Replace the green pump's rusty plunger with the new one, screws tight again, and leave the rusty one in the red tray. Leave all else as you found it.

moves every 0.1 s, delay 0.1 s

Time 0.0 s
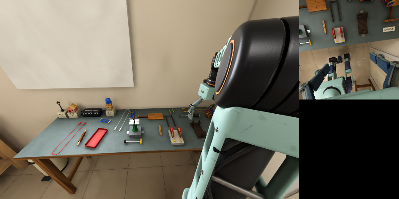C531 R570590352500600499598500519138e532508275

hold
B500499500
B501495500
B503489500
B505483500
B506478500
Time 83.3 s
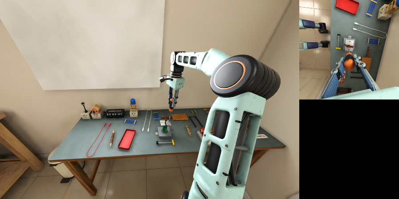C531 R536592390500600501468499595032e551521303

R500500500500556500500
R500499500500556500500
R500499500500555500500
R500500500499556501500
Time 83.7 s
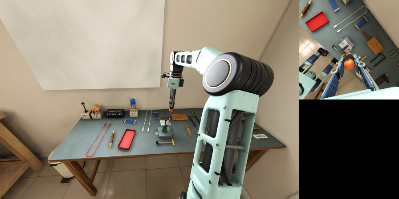C531 R536592391501600501550499587032e546520303

R501500500500557501500
R500500500500556500500e495499500
R499499499500555500500
R500500500500556501500
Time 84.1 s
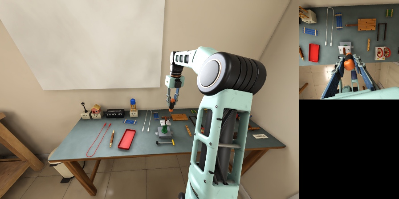C531 R536592390501600500598499519032e542519303

R501500500500557501500
R500500500500556501500
R500500500500556500500
R500499500499556500500
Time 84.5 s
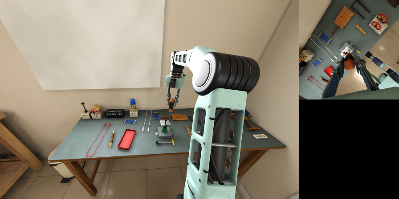C531 R536592390500600499578500438032e539519303

R500499500500556501500
R500500500500556501500
R500500499500556500500
R500500500500556500500
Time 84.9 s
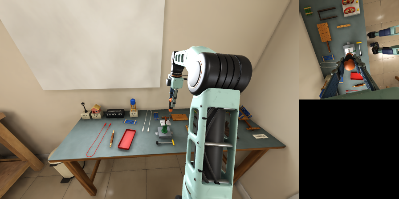C531 R536592390499600499505499400032e535519303

R500500500500556500500e497500499
R500500500500552501500
R500504500500533501500
R500508500500507500500
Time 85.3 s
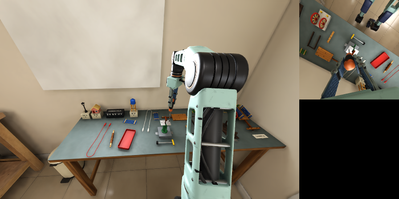C531 R536593390499600500433499426032e533518303

R500507500500478499500
R500504500500455500500
R501504500499444500500
R500504500500442499500
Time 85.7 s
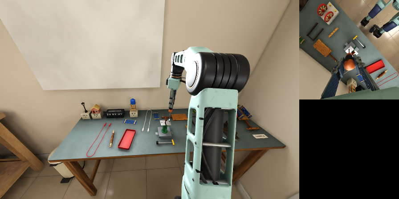C531 R536594391499600500468499405032e534518303

R500504500500443499500
R501504500500443499500
R501504501499443499500
R501504500500443499500
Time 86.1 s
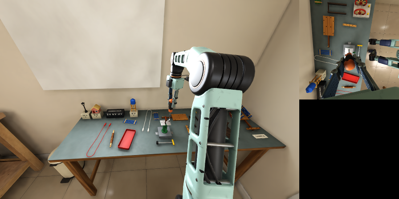C531 R536593391500600499550500414032e536519303

R501504500500443499500e511501500
R501504500500442499500
R501504501499442499500
R501504500500443499500
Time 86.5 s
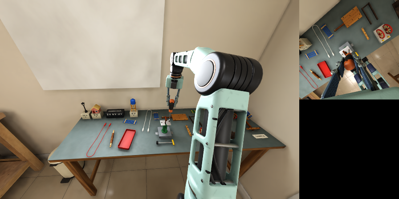C531 R536593391501600500598499481032e540519303

R501504500500443499500
R501504500500443499500
R501504501500442499500
R501504500500442499500
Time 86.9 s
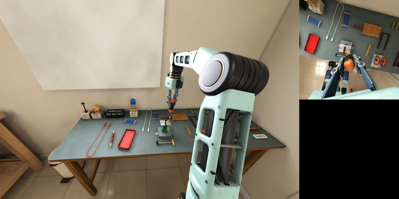C531 R536593391501600500579499562032e543519303

R501504500500443499500e514503501
R501504501500443499500
R501504501500443500500
R501504501500443500500
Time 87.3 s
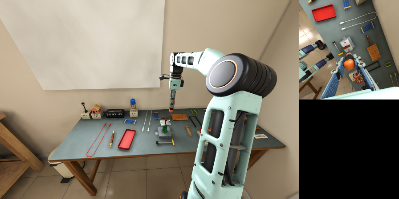C531 R536594391500600501505499600032e548520303

R500504500500443499500
R500504500500446499500
R501504500500466500500
hold
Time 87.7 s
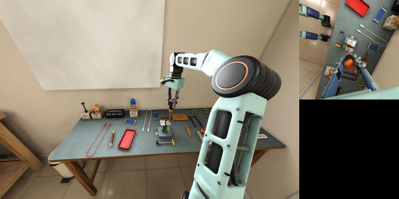C531 R536594391500600501433499574032e552522304

hold
R500504501500499500500
hold
R500503501
R500499500
R501492500500500500500
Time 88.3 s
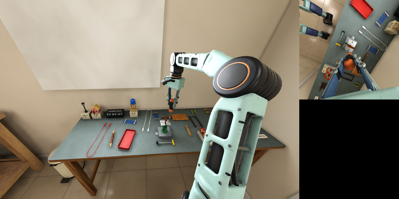C531 R536593391500600501429499571032e553522304

R502483499500503500500
R504479497499509500500
R508486494499522500500
R512495491499534500500
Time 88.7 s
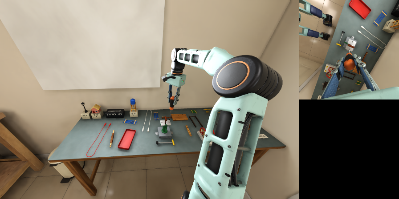C531 R537587390500600501434499575032e552522303

R514500490500544500500
R514503490500549500500e496493489
R513505490499551500500
R512505491499552500500
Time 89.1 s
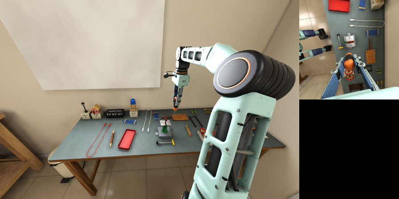C531 R543587386500600500491500600032e550518298

R511505492500552500500
R511505492500552500500
R511505492498551499500
R510504492496552499500
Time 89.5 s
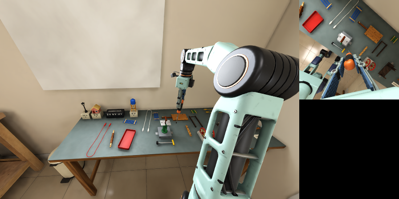C531 R548589382500600500565500576032e547516294

R510504492495551499500
R510505492493550499500
R509505493491549500500e507508514
R509505493490550502500
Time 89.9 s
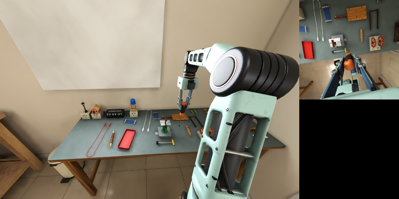C531 R553591379500600492600501509032e545517297

R509504492489549505500
R508504492490547506500
R509504493490547508500
R509504493491547511500
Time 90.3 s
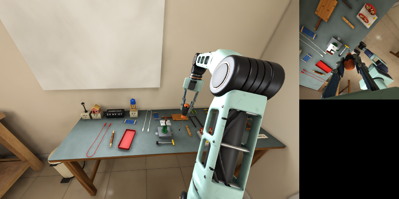C531 R556593375484597481579501438032e550521302

R509504494493546513500
R509504494495545514500
R509504493498544515500
R510506493501544516500
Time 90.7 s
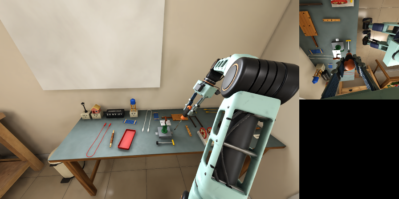C531 R560595373455589492519501402032e555520299

R510508493503543517500
R511511494505542518500
R512517494509540517500
R513525493512538516500
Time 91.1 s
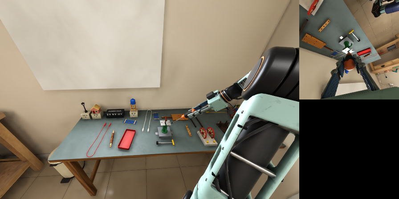C531 R564599370441574531454501411032e554515285

R515540490515530516500
R516554489517521515500e546518505
R516560490517512514500e570535514
R514556490517505512500
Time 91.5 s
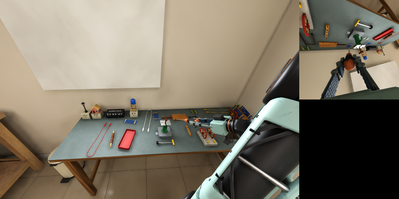C531 R571616366449548572419500442032e562516280

R514557490516501510500
R515557489515500509500
R513557489513500508500
R511553490510500506500
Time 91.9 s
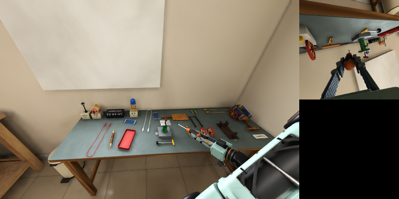C531 R577641362446519582416500446032e596544287

R507544494506500504500
R503535497
R501525499500501500500
R500516500500501500516
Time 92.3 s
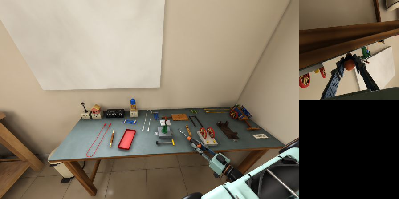C531 R581661359446505584416500446032e610570287

R500508500
R500504500
hold
hold
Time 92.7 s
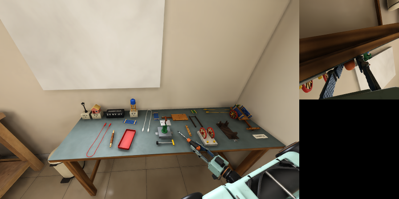C531 R581664359446504584416500446047e612575288

hold
R499491499492499494500
R499478500485498490522
R495465502483491487500
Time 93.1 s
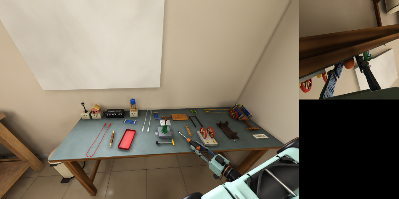C531 R581662359446513583416500446048e610570288

R490463504484481487500
R483462508488469487500
R479465510491459488500
R477472511492454488500
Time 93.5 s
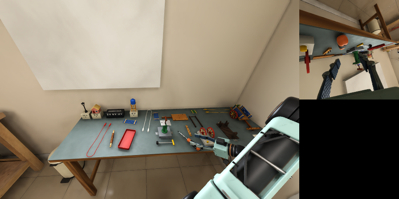C531 R575646361427541555440502420070e591543295

R476480511494453487500
R475484511498452486500
R476485511500452486500
R477485510503453487500
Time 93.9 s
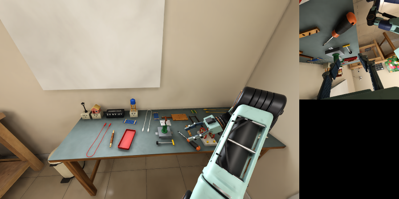C531 R565637365420560494509501400070e578543312

R478485510505453487500
R478484511508452488500
R478485512510453490500
R479486511511454492500
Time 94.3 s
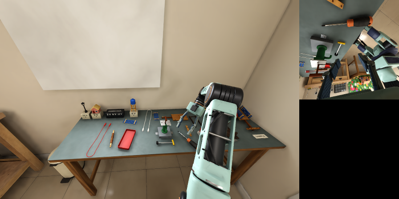C531 R556630370455576453573501432070e562545325

R479485512512453493500
R478486513514452495500
R478487513515453498500
R479488513514454501500
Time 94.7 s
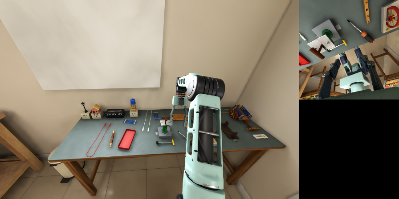C531 R547624375498588452600501498070e545538326

R479488514514454504500e487475475
R478489514513453506500e494476473
R478488513512453508500
R477489514510453510500
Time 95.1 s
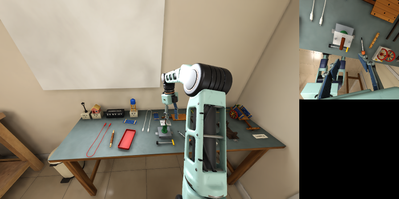C531 R537619382517596478576501565070e538527315

R478491513508454511500
R479496512506457512500
R481501511504462511500
R486508508502471509500
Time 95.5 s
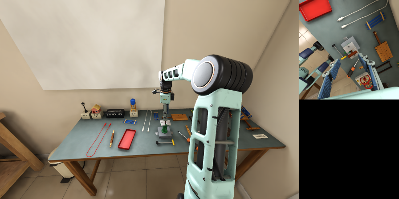C531 R527616387508600498519501598070e540521307

R491513505501480506500
R495510503500490504500
R498504501500497502500
R500500500
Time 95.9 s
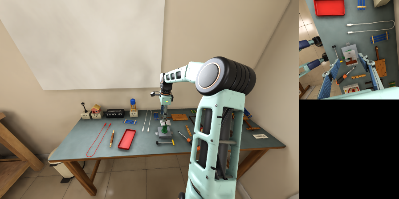C531 R524620389500600500493500600070e544522308

hold
R500502500
R500512500
R499523501
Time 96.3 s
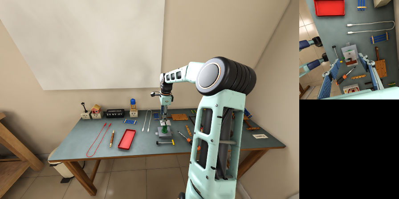C531 R524621389500600500493500600070e544523308

R499528502
R499527502
R499520501
R500513500
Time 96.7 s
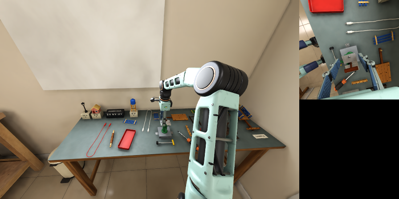C531 R523632389500600500493500600070e545526312

R500506500
hold
hold
R500500500500499500460
R500500500500499500460
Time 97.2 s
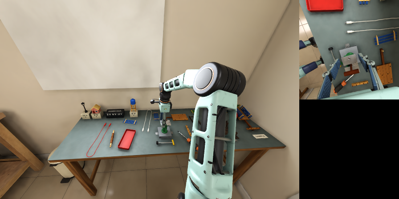C531 R523635390500600500493500600070e545526313

R500500500500500500460
R500500500500500500460
R500500500500500500460
R500500500500500500490
